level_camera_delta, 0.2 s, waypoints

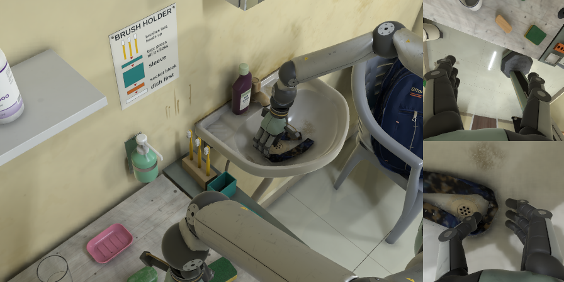R 214 1235 1068, -10 99 -9, -71 -13 -69, 44, tips 0 -31 144, 23 30 146, 0 30 146, -23 29 146. L -31 921 382, 0 100 0, 53 0 85, 126, tips 0 76 145, 23 -74 147, 0 -74 147, -23 -74 147. Base. Camera 1259, 1 75 66, 100 -1 0

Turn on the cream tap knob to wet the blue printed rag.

R501509501500500500499t500500501i500500501m500498500r500500501 L500500500500500500500 B500500500
